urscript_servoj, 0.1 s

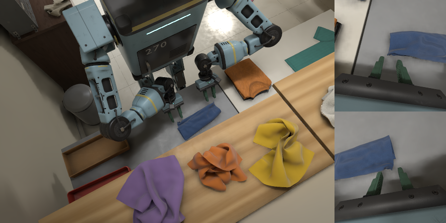R joints 70 19 -120 123 12 -94 120, 279 -66 33, 55 0 -84, 0 -100 0, 40. L joints 58 40 -112 132 -1 -89 104, 268 147 37, 55 -1 -84, -5 -100 -1, 33. Torso joints 498. Base. Camera 610 -234 1045, -35 13 -93, 47 88 -6
servoj([1.2140, 0.3358, -2.0933, 2.1387, 0.2080, -1.6441, 2.0923]) # right
rq_move(163) # right
servoj([1.0207, 0.6980, -1.9471, 2.2982, -0.0250, -1.5576, 1.8084]) # left
rq_move(179) # left
set_torso([0.498])
set_base([0.000, 0.000, 0.0000])

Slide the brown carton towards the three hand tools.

servoj([1.2566, 0.3946, -2.0395, 2.2046, 0.3372, -1.6106, 2.0426]) # right
servoj([1.1119, 0.7244, -1.9550, 2.3534, 0.1294, -1.5309, 1.6906]) # left
rq_move(87) # left
